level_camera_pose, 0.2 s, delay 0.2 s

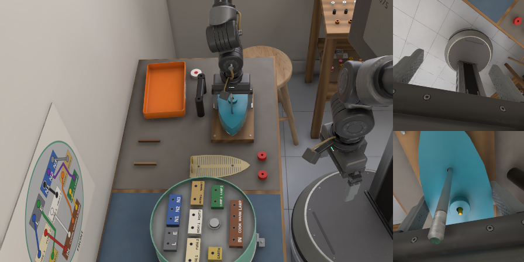R 10 1111 984, -1 100 0, -100 -1 7, 96. L 225 878 554, 0 100 0, -27 0 96, 110. Base. Camera 1930, -8 78 62, 100 10 0
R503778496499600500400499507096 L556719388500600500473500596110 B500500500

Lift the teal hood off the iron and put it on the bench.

R503775496499600500400499507084
